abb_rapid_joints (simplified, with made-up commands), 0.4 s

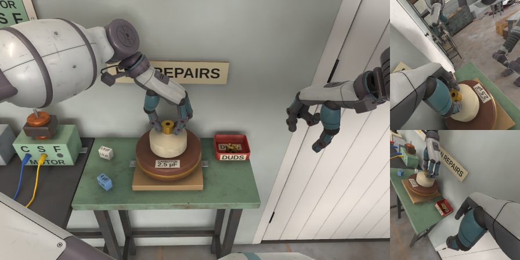R joints 131 46 -72 138 75 -85 65, 542 -22 1016, 0 1 -100, 88 48 1, 35, tips 21 20 154, 21 96 155, 9 54 92. L joints -15 114 51 106 137 -67 -67, 641 312 957, 0 1 -100, 4 100 1, 28, tips 22 -33 153, 34 -80 154, 8 -81 154. Torso joints 291. Base. Camera 75 273 1432, 75 -5 -65, -3 -100 4
T_ROB_R: MoveAbsJ [130.5,45.5,-72.2,138.3,74.6,-85.3,64.6], v10, fine, tool0;
T_ROB_R: g_MoveTo 34.8;
T_ROB_R: Set_thumb [21.4,20.0,153.5];
T_ROB_R: Set_index [21.1,96.3,154.5];
T_ROB_R: Set_middle [8.9,54.1,92.4];
T_ROB_L: MoveAbsJ [-14.7,113.8,50.6,105.8,137.2,-66.8,-67.4], v10, fine, tool0;
T_ROB_L: g_MoveTo 27.6;
T_ROB_L: Set_thumb [22.2,-32.8,153.0];
T_ROB_L: Set_index [34.4,-80.3,154.3];
T_ROB_L: Set_middle [8.3,-81.3,153.9];
Set_torso [291.0];
Set_base [0.0,0.0,0.0];

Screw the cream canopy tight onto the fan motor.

T_ROB_R: MoveAbsJ [130.5,45.6,-72.2,138.3,74.6,-85.2,64.5], v10, fine, tool0;
T_ROB_R: g_MoveTo 35.1;
T_ROB_R: Set_thumb [21.4,20.1,153.5];
T_ROB_R: Set_index [21.8,96.9,154.5];
T_ROB_R: Set_middle [8.9,54.1,91.8];
T_ROB_L: MoveAbsJ [-4.2,108.2,42.0,115.8,119.3,-51.2,-28.3], v150, fine, tool0;
T_ROB_L: g_MoveTo 39.3;
T_ROB_L: Set_thumb [22.2,-28.4,153.0];
T_ROB_L: Set_index [33.4,-87.7,154.3];
T_ROB_L: Set_middle [8.3,-88.0,154.2];
Set_base [0.1,0.0,0.0];
